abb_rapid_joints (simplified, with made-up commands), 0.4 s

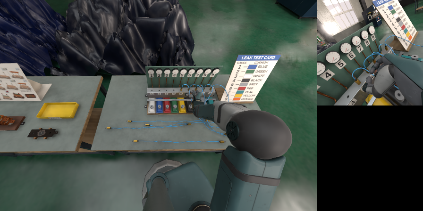R joints -63 41 110 -32 82, 327 606 942, -24 85 -47, 97 16 -20, 4, tips 18 34 104, 19 61 106, 6 44 72. Torso joints 630. Base. Head 70 60. Camera -38 236 1565, 17 47 -87, 94 -34 0
MoveAbsJ [-63.1,41.3,110.2,-32.0,81.8], v10, fine, tool0;
g_MoveTo 3.6;
Set_thumb [17.8,33.7,104.4];
Set_index [18.5,61.2,105.6];
Set_middle [5.9,43.5,72.1];
Set_torso [630.4];
Set_base [0.0,0.0,0.0];
Set_head [70.3,60.0];

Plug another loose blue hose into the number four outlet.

MoveAbsJ [-62.7,36.2,108.1,-9.3,90.6], v300, fine, tool0;
g_MoveTo 9.1;
Set_thumb [17.8,29.7,106.4];
Set_index [17.5,64.2,107.6];
Set_middle [5.9,43.5,74.4];
